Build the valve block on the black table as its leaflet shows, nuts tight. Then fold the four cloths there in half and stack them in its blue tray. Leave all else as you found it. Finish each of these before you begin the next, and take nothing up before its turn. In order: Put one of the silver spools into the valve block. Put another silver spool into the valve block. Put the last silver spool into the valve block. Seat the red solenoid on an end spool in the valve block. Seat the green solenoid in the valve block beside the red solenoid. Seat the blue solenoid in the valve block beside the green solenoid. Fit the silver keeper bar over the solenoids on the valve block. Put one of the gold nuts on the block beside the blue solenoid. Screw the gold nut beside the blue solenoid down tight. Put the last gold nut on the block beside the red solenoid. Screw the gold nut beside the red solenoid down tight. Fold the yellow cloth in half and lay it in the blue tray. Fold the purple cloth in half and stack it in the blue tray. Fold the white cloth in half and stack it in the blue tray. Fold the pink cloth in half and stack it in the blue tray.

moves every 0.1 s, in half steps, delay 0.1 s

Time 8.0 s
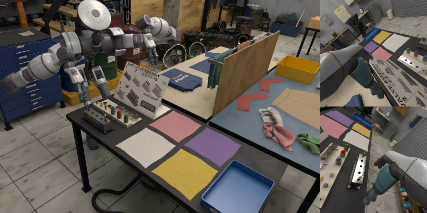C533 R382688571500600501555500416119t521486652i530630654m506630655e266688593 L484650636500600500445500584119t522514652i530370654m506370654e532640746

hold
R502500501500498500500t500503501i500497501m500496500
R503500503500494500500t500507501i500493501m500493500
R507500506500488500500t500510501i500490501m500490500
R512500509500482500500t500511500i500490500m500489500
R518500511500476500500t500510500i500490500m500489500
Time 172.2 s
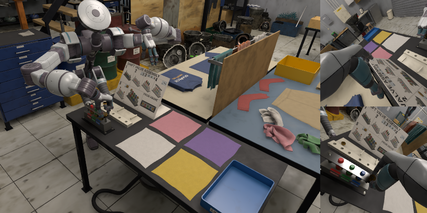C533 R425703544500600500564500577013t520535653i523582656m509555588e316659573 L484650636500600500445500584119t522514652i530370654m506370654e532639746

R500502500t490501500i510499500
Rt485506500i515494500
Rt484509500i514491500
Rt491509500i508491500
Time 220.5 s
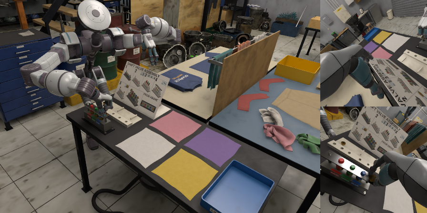C533 R425703544500600500565500576000t505545654i538572654m509556585e315660573 L484650636500600500445500584119t522514652i530370654m506370654e532640746

Rt512503499i493497498
R500498500500500500500t514503499i492497498
Rt516504499i493496498
Rt516505499i494495498
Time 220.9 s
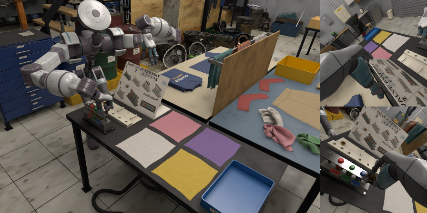C533 R425703544500600500564500576004t508542652i530577654m509556586e315660573 L484650636500600500445500584119t522514652i530370654m506370654e532640746

Rt515506499i495494498m500500501
Rt508498500i495503500
Rt505496500i497504500
Rt504495500i499506500
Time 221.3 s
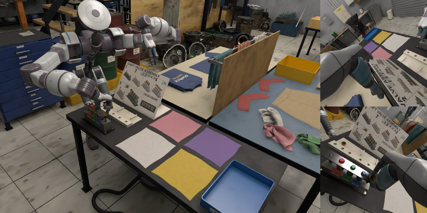C533 R424703544500600500565500576011t519537653i523581655m509556587e315660573 L483650636500600500445500584119t522514652i530370654m506370654e532640746

Rt499497500i503504500
Rt491500500i510500500
R500500500t484505500i515495500
Rt483509500i515491500
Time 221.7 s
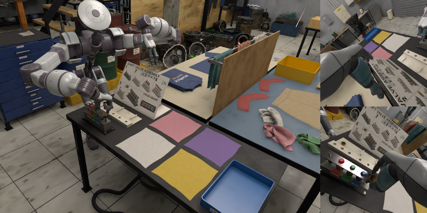C533 R425703544500600500565500576016t515534653i530584655m509556587e315660573 L484650636500600500445500584119t522514652i530370654m506370654e532640746

Rt490510500i509491500
Rt499510499i501491499
Rt507511499i496490498
Rt509510499i494491497
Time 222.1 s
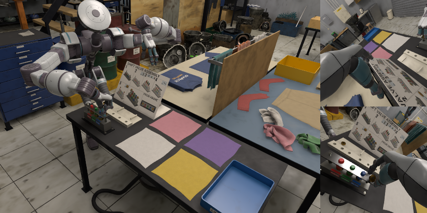C533 R425703544500600500565500576000t503545653i541573654m509556587e315660573 L484650636500600500445500584119t522514652i530370654m506370654e532640746

Rt509504500i496495498
Rt509503500i496496499
Rt510503500i495497499
Rt512503499i494497498
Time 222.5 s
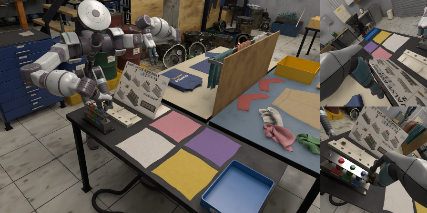C533 R425703544500600500565500576000t505546653i537572654m509556587e315660573 L484650636500600500445500584119t522514652i530370654m506370654e532640746

Rt514503499i493498498
Rt516503499i493497498
Rt517504499i492496498
Rt516505499i494494498
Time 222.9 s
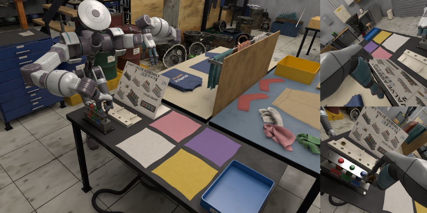C533 R425703544500600500564500577004t509542652i530577654m509556587e315660573 L484650636500600500445500584119t522514652i530370654m506370654e532640746

Rt515506499i496494498
Rt511504500i498496499
Rt510498501i499502500
Rt505495500i500506500
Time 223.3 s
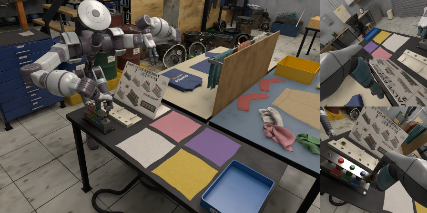C533 R425703544500600500564500576009t517538653i524580655m509556587e315660573 L483650636500600500445500584119t522514652i530370654m506370654e532640746

Rt504495500i500505500
hold
Rt500498500
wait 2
Rm500500502
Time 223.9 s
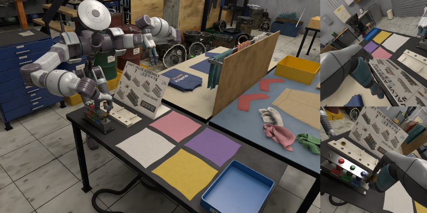C533 R425703544500600500565500576017t521533653i524585655m509556587e315660573 L484650636500600500445500584119t522514652i530370654m506370654e532640746

Rt500499500i499500500m500500503
hold
Rt500497500i499501500m500500502
Rm500500502
R500502500
Rm500499502
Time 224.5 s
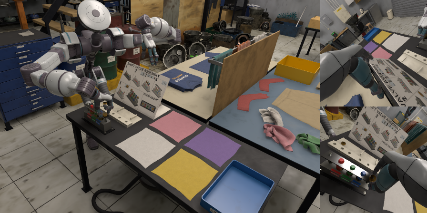C533 R425703544500600500565500576020t521530653i523586655m509556590e315660573 L484650636500600500445500584119t522514652i530370654m506370654e532640746

R500502500
hold
R500502500
Rm500500501
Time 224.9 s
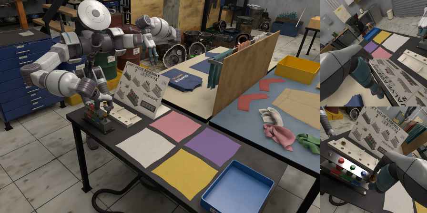C533 R425703544500600500565500576020t521530653i523586655m509555592e315660573 L484650636500600500445500584119t522514652i530370654m506370654e532640746

R500502500
hold
R500502500
hold
R500502500
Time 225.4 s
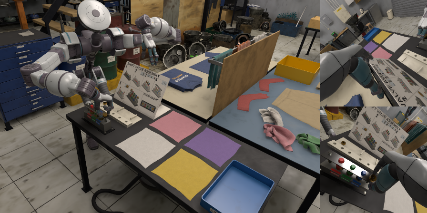C533 R425704544500600500565500576020t521530653i523586655m509555593e315660573 L484650636500600500445500584119t522514652i530370654m506370654e532640746

hold
R500502500
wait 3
R500498500
hold
R500496500
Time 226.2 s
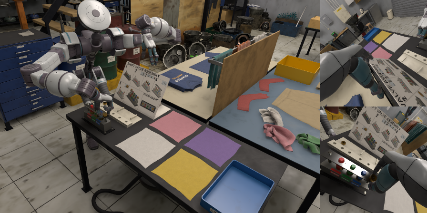C533 R425704544500600500565500576020t521530653i523586655m509555593e315660573 L484650636500600500445500584119t522514652i530370654m506370654e532640746

R500496500
R500494500
hold
hold
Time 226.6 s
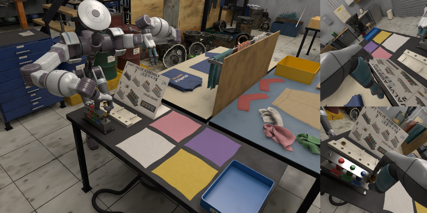C533 R425703544500600500565500576020t521530653i523586655m509555593e315660573 L484650636500600500445500584119t522514652i530370654m506370654e532640746

hold
Rt500501500i500499500
Rt500505500i500496500
hold
Rt500504500i500496500
Rt500503500i500496500
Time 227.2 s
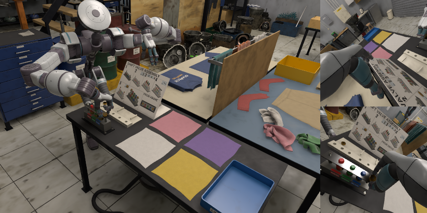C533 R425703544500600500565500576014t521534653i523583655m509555593e315660573 L484650636500600500445500584119t522514652i530370654m506370654e532640746

Rt500503500i500496500
Rt500503500i500498500
Rt500501500i500498500
Rt501505499i501494499m500500498
R500500500t501509497i502490497m500499496
Ri502490497
Rt501510497i502489497m500500496
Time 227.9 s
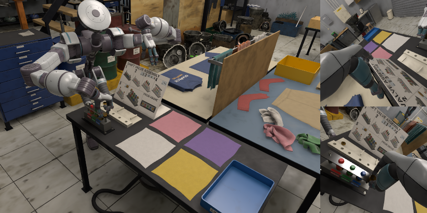C533 R425703544500600500565500576010t522537653i523580655m509555591e315660573 L484650636500600500445500584119t522514652i530370654m506370654e532640746

Rt501510498m500500496
Rm500500496
Rm500500496
hold
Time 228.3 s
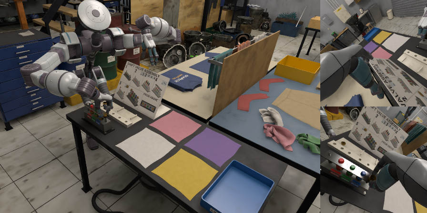C533 R425703544500600500565500576009t521537653i524579655m509554586e315660573 L484650636500600500445500584119t522514652i530370654m506370654e532640746

Rm500500496
hold
Rm500500496
hold
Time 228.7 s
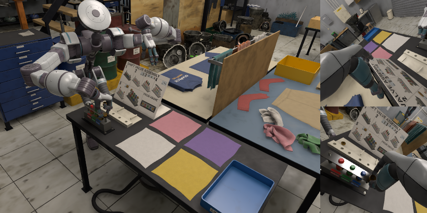C533 R425703544500600500565500576009t521537653i524579655m509554582e315660573 L484650636500600500445500584119t522514652i530370654m506370654e532640746

Rm500501498
hold
hold
R500498500500506500500
R500500500500520500500
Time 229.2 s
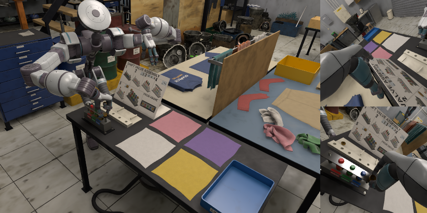C533 R425703544500600500565500576010t522537653i524579655m509555579e315660573 L484650636500600500445500584119t522514652i530370654m506370654e532640746

R500500500500530500500
R498498499500534500500
R500498500501534498500
R500500500499534498500
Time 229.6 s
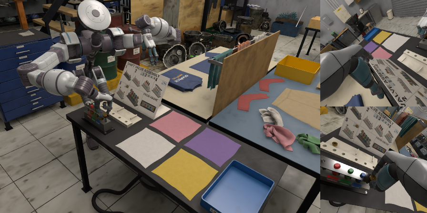C533 R425703544499600500579501562010t519537653i524579655m509555579e310660574 L483650636500600500445500584119t522514652i530370654m506370654e532640746

R500500500499532498500
R500500500500532500500t505511498m500501500
R500500500500534500500
R500500500500534500500
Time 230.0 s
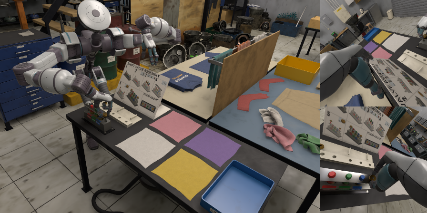C533 R425703544499600500591501542010t519537653i524579655m509556579e303660575 L484650636500600500445500584119t522514652i530370654m506370654e532640746

R498500499499534498500
R498500499499532498500
R500500500501532498500
R500500500500534500500
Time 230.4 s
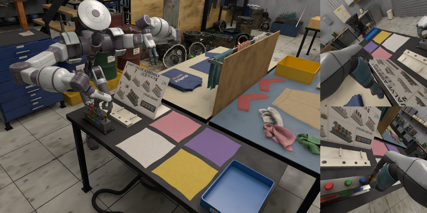C533 R425703544500600500598500520009t519538653i524579655m509556579e297659576 L484650636500600500445500584119t522514652i530370654m506370654e532640746

R500500500500534500500t506510498i500491498
R500500500498534499500
R500500500499534498500
R500500500501534498500
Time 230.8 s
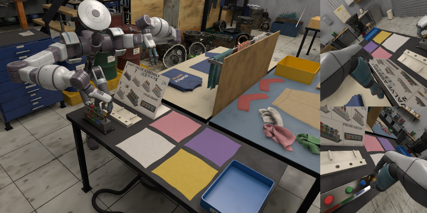C533 R425703544499600500600501497010t518537653i524579655m509556579e293658577 L484650636500600500445500584119t522514652i530370654m506370654e532640746

R500500500500526500500t509511497
R499500502500514500500
hold
hold
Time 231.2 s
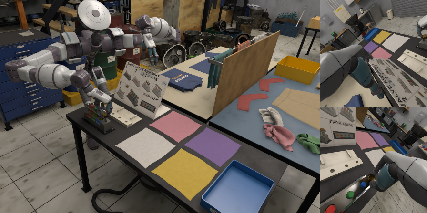C533 R425703543500600500598500482009t519538653i523579655m509556579e291657578 L483650636500600500445500584119t522514652i530370654m506370654e532640746

R500500506500504500500
R501500502500522500500
R504500501500542500500
R503498503500552500500
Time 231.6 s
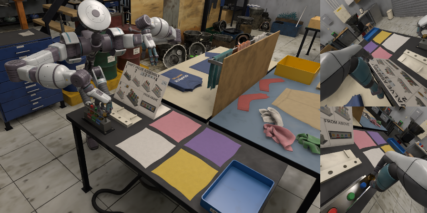C533 R424703543500600500596500472009t519538653i523578655m509556579e290657578 L483650636500600500445500584119t522514652i530370654m506370654e532640746

R503498505500556500500
R501500502500560500500
R502500501499566502500
R500500500498570501500
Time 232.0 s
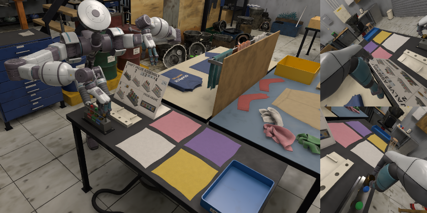C533 R424703543500600501578500437010t520537653i524578655m509556579e290655578 L483650636500600500445500584119t521514652i530370654m506370654e532640746

R501500502498570501500
R503500503498568501500
R505498503499564502500i500495498
R506500502499562502500
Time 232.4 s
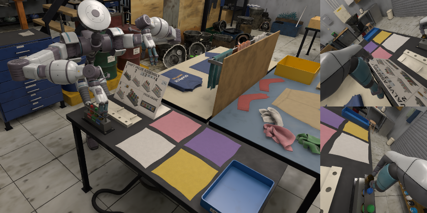C533 R423703542501600500540500408007t518538652i524575654m509556579e296654577 L483650636500600500445500584119t522514652i530370654m506370654e532640746

R506500502499560502500
R506500502498556501500
R506500502499554502500
R508500502499554502500t506509498i500496499
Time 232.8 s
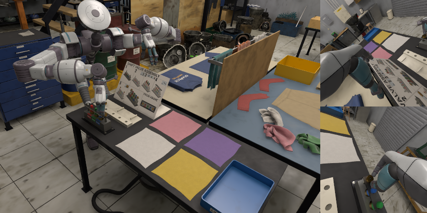C533 R422703542501600500501500400005t515539652i524573653m509556579e305655575 L483650636501600500445500584119t522514652i530370654m506370654e532640746

R508500500499554502500t507508499
R502500501499544502500
R499500502501532502500t510508499i501497499
R500500500501524502500i500496499
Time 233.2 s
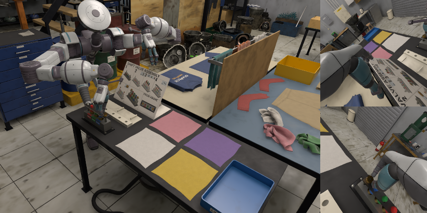C533 R422703543501600500469500405002t512541651i525571653m509556579e314656573 L484650636500600500445500584119t522514652i530370654m506370654e532640746

R502500499499522502500
R502502501499522502500t509507499
R502502501499522502500
R502502501501522502500
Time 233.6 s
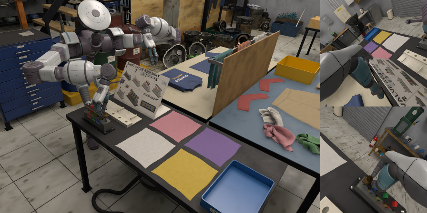C533 R421703543500600499455500411000t514542651i525569652m509556579e319656573 L483650636500600500445500584119t522514652i530370654m506370654e532640746

R502502499502520501500t508507499i500498500
R502502501502520501500
R500502500500522500500t508507499i500498500
R502502501499522502500i500498499
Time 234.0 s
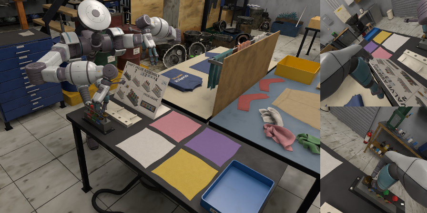C533 R421703544501600500442500418000t514544651i525568652m509556579e322657573 L483650636500600500445500584119t522514652i530370654m506370654e532640746

R502502499499522502500t508507499i500497499
R501500498501530502500
R498500499502538501500i500498500
R500500500502542501500
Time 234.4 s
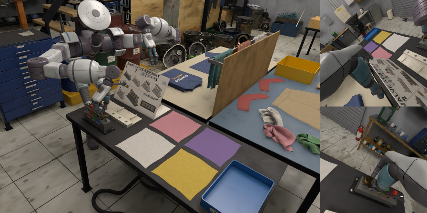C533 R420703545500600499428500430000t515545651i525566652m509556579e326649573 L483650636500600500445500584119t522514652i530370654m506370654e532640746

R501502498502542501500t507506499i500499500
R501500498502542501500t507506499
R501502498499544502500i500498500
R500502500499546502500
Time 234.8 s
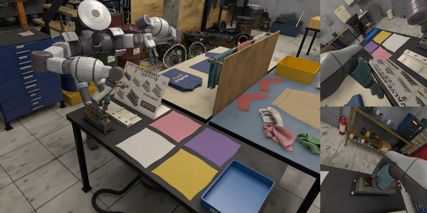C533 R420702545501600500411500454000t515547651i525565652m509556579e332639575 L484650636500600500445500584119t522514652i530370654m506370654e532640746

R500502500501550502500t507506500
R501502498502552501500i500498500
R501502498502554501500i500498499
R501502498502542501500t508506499i501497499
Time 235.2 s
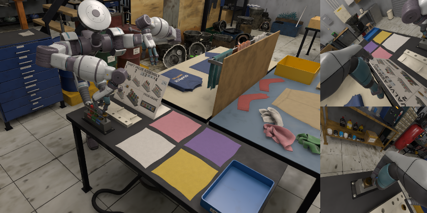C533 R420702546500600499401500486000t514549651i525564653m509556579e340632577 L484650636500600500445500584119t522514652i530370654m506370654e532640746

R499502496500484500500i501497499
hold
hold
Ri500497499
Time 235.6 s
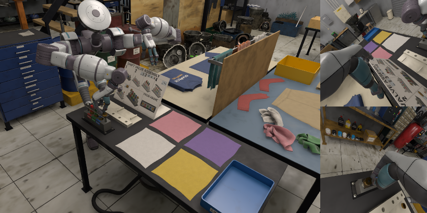C533 R420702546501600499401500484000t516551651i526564653m509556579e340629577 L483650636500600500445500584119t522514652i530370654m506370654e532640746

hold
R501502498500500500500t507503499i500498499
Rt506496501i499506501m500499505
Rt506485502i498516502m500500507
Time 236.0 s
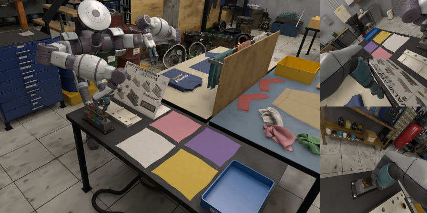C533 R420702546501600499401501484000t516551650i526564653m509556579e340629577 L484650636500600500445500584119t522514652i530370654m506370654e532640746

Rt506481503i497520502m500499507
Rt506480503m500499509
Rt507480503
Rt508481503m500499504
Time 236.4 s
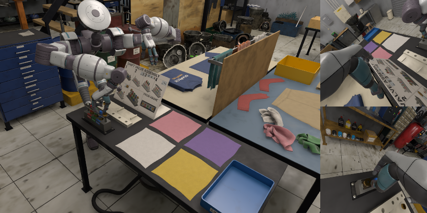C533 R419701546501600498401501484009t516540651i523584655m509554589e340629577 L483650636500600500445500584119t522514652i530370654m506370654e532640746

Rt510482503m500500502
Rt508487502
Rt506494501
Rt502500500
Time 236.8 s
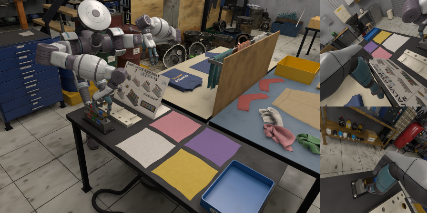C533 R420702546501600499401501484029t526520654i523585655m509554592e340629577 L484650636500600500445500584119t522514652i530370654m506370654e532640746

Rt500504500
Rt499506500
Rt498508499
R500500500500498500500t497509499
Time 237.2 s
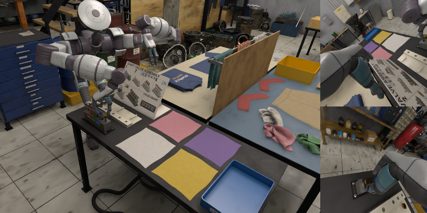C533 R420702546501600499401501484028t526521654i523585655m509554593e340629577 L484650636500600500445500584119t522514652i530370654m506370654e532640746

R501500498500480500500t496510499
R502500499500454500500t496511499
R505500497500438500500t497511499
R504500499500432500500t498510498
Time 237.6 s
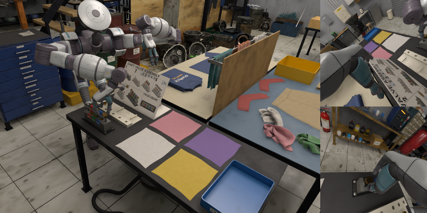C533 R421702546501600499407501465021t522528654i523585655m509554593e339628577 L484650636500600500445500584119t522514652i530370654m506370654e532640746

R504500499500432500500t499507499
R502500501500432500500
R502500501500434500500
R502500501500434500500t501499500
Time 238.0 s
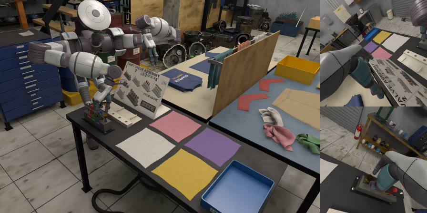C533 R422702545501600500432500426013t520536653i523585655m509554593e330627577 L484650636500600500445500584119t522514652i530370654m506370654e532640746

R502500501501434498500t501496500
R502500501501452498500t501495501
R502500501
hold
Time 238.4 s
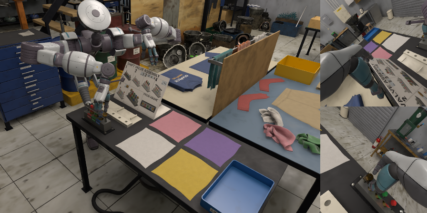C533 R422702545500600500464501407017t521532653i523585655m509554593e319627577 L483650636500600500445500584119t522514652i530370654m506370654e532640746

R504500499
hold
hold
R500500500
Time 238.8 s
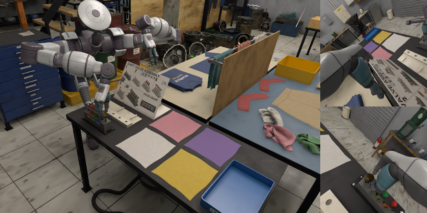C533 R423702545501600500464501407018t521531654i523585655m509554593e319628577 L484650636500600500445500584119t522514652i530370654m506370654e532640746

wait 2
Rt500505500i500497500
Rt500507500i500495500
hold
Rt500506500i501495500
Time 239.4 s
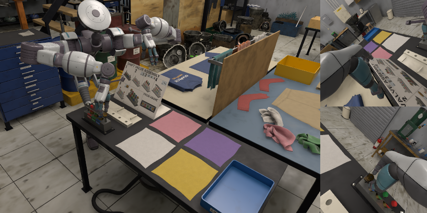C533 R423702545501600500464501407013t521535654i523583655m509554593e319628577 L484650636500600500445500584119t522514652i530370654m506370654e532640746

Rt500505500i500499500
Rt500505500
Rt500503499i500495499
Rt501506498i501491498m500500497
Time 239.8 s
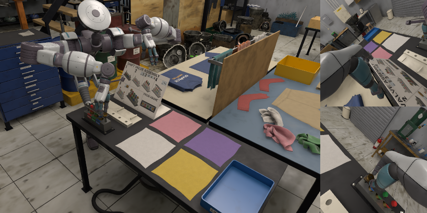C533 R423702545501600500464501407007t521540654i523581655m509554593e319628577 L484650636500600500445500584119t522514652i530370654m506370654e532640746

Rt501510497i502487497m500499496
Rt501510497
Rt502510497i502488497m500500496
R500502500m500500496
Rm500500496
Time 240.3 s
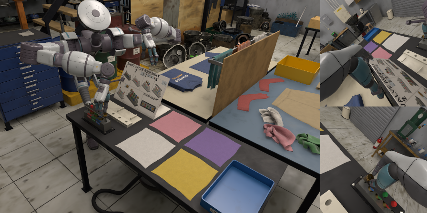C533 R423702545501600500464501407003t520543653i523579655m509554588e319628577 L483650636500600500445500584119t522514652i530370654m506370654e532640746

Rt502508498m500500496
hold
Rm500500496
R500500500
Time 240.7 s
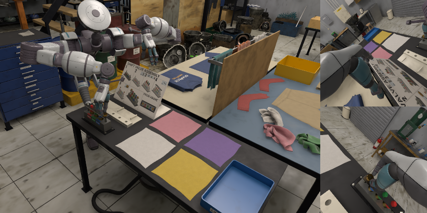C533 R423702545501600500464501407003t520543653i523579655m509554583e318628577 L483650636500600500445500584119t522514652i530370654m506370654e532640746

hold
Rm500501498
Rt502503499i501495498m500502499
Ri501495499m500501502
